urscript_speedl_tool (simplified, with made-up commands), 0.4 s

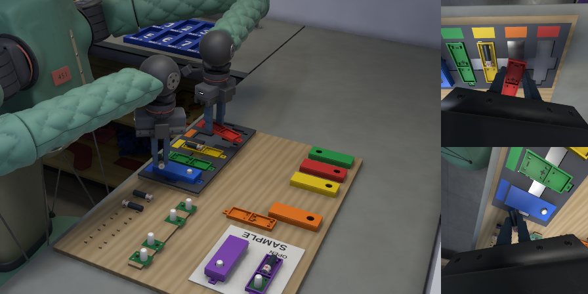R -112 676 1096, 0 100 0, 98 0 20, 13. L 12 681 1290, 1 100 0, 64 0 77, 35. Camera 1579, 2 50 86, 100 -4 0

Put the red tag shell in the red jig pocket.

right: speedl(in_tool([0.138, 0.131, 0.024, 0.01, 0.00, -1.73]), a=5)
right: rq_move(239)
left: speedl(in_tool([0.082, 0.126, 0.048, 0.00, 0.01, -0.47]), a=5)
left: rq_move(189)
